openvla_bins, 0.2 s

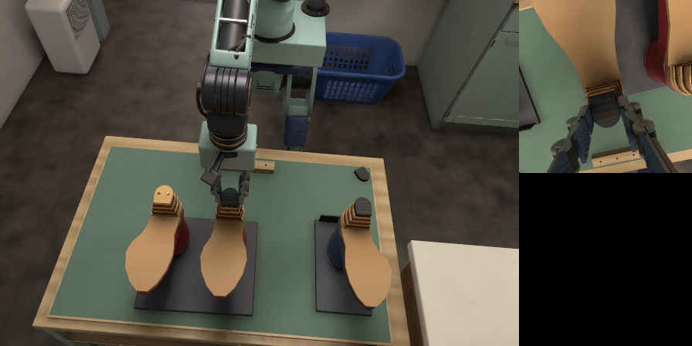R -61 41 806, -5 58 82, -100 -6 -1, 34. Base. Camera 932, 5 -58 -82

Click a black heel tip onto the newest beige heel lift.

128 128 128 128 128 128 90 128 128 128
